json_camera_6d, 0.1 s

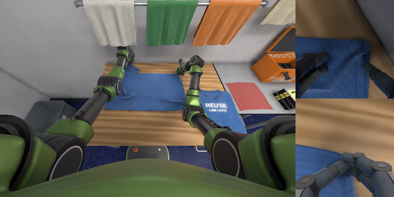R 271 -226 882, 7 -2 100, 97 -23 -7, 0, tips 0 -2 141, 12 3 144, -12 7 146. L -186 -315 943, -26 37 89, 60 -66 45, 52, tips 0 35 146, 12 -34 147, -12 -34 147. Base. Head 0 60. Camera 1513, 0 -49 -87
{"right": {"position": [0.271, -0.226, 0.882], "rotation": [-0.232, -0.973, -0.006, 0.970, -0.231, -0.070], "gripper": 0.000, "thumb": [0.000, -0.002, 0.141], "index": [0.012, 0.003, 0.144], "middle": [-0.012, 0.007, 0.146]}, "left": {"position": [-0.186, -0.315, 0.943], "rotation": [-0.759, -0.649, 0.053, 0.598, -0.663, 0.451], "gripper": 0.052, "thumb": [0.000, 0.035, 0.146], "index": [0.012, -0.034, 0.147], "middle": [-0.012, -0.034, 0.147]}, "base": [0.000, 0.000, 0.000], "head": [-0.002, 1.049]}

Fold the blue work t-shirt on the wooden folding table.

{"right": {"position": [0.271, -0.226, 0.882], "rotation": [-0.232, -0.973, -0.006, 0.970, -0.231, -0.070], "gripper": 0.000, "thumb": [0.000, 0.005, 0.138], "index": [0.012, -0.004, 0.141], "middle": [-0.012, -0.004, 0.141]}, "left": {"position": [-0.186, -0.315, 0.944], "rotation": [-0.759, -0.649, 0.053, 0.598, -0.662, 0.451], "gripper": 0.052, "thumb": [0.000, 0.035, 0.146], "index": [0.012, -0.034, 0.147], "middle": [-0.012, -0.034, 0.147]}, "base": [0.000, 0.000, 0.000], "head": [-0.001, 1.049]}
